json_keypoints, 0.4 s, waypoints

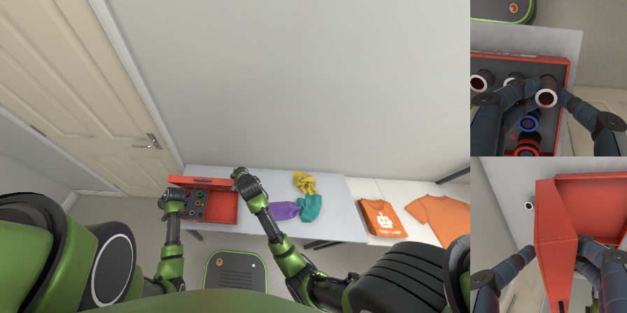R 477 50 210, 23 34 -91, -97 -2 -25, 28, tips 0 -23 146, 12 22 147, -12 22 146. L 346 359 63, 0 -1 -100, 0 100 -1, 13, tips 0 16 145, 12 -16 146, -12 -14 147. Base. Camera 105 7 941, 59 5 -81, 8 -100 0
{"right": {"points": [448.7, 9.2, 319.0, 499.9, 50.6, 215.9, 453.5, 49.8, 203.7], "thumb": [0.0, -23.0, 145.9], "index": [11.5, 22.1, 146.7], "middle": [-11.5, 22.0, 146.4]}, "left": {"points": [346.4, 360.3, 182.6, 346.1, 375.9, 62.4, 346.2, 342.5, 62.7], "thumb": [0.0, 15.6, 145.3], "index": [11.5, -15.6, 146.2], "middle": [-11.5, -14.3, 146.6]}, "base": [0.0, 0.0, 0.000]}

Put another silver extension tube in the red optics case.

{"right": {"points": [448.7, 9.1, 319.2, 499.6, 50.6, 216.0, 453.8, 49.8, 203.9], "thumb": [0.0, -22.2, 145.6], "middle": [-11.5, 22.0, 146.1]}, "left": {"points": [346.5, 360.1, 174.8, 346.2, 369.1, 54.8, 346.3, 349.0, 54.9], "thumb": [0.0, 1.9, 140.2], "index": [11.5, -3.1, 141.5], "middle": [-11.5, -3.8, 142.3]}}
